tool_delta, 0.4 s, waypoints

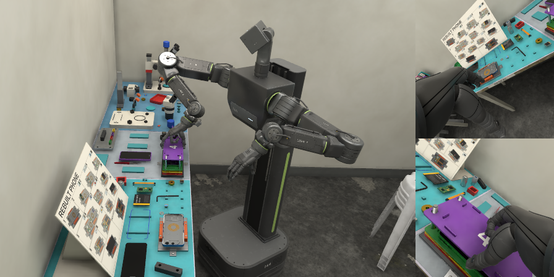R -85 917 1549, 1 98 -21, -96 -4 -26, 53, tips 13 -2 104, 17 29 61, 2 97 104, -11 94 100, -16 28 52. L 186 810 1199, 0 100 0, 94 0 33, 81, tips 13 10 103, 18 -89 104, 3 -90 105, -11 -90 102, -24 -88 86. Base. Camera 1016, 4 48 87, 100 -7 0

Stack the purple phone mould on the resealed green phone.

R498500509499501501485t499519501i500500500m500492502r502492502 L500500500 B500500500
